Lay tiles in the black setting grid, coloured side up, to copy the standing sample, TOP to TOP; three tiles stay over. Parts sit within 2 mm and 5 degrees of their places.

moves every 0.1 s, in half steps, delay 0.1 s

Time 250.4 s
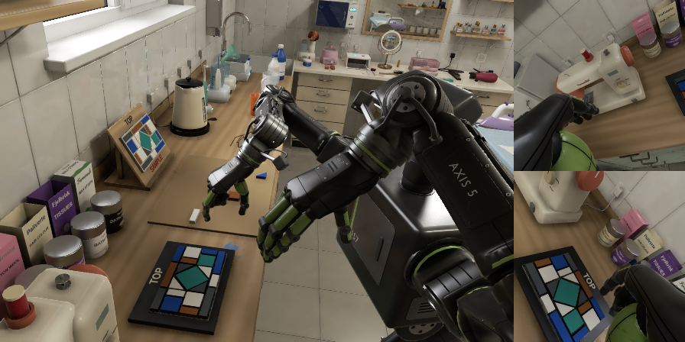C529 R493635446500600501407500462047t515505623i515590624m506544574r490540566l479539560e522594531 L526584361500600500598499521096t515512623i521394624m504394625r487393622l472396602e577570303

hold
hold
hold
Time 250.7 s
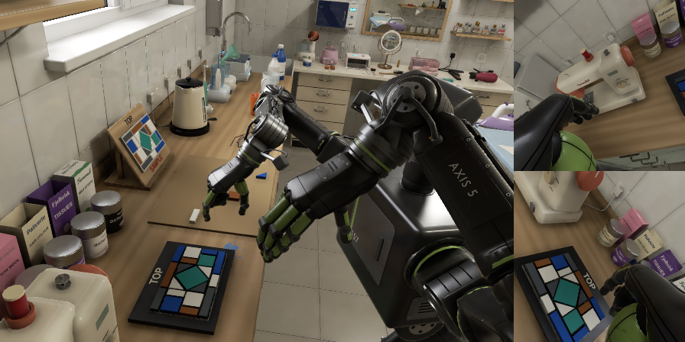C529 R493635446500600501407500462047t515505623i515590624m506544574r490540566l479539560e522594531 L526584361500600500598499521096t515512623i521394624m504394625r487393622l472396602e577570303

done
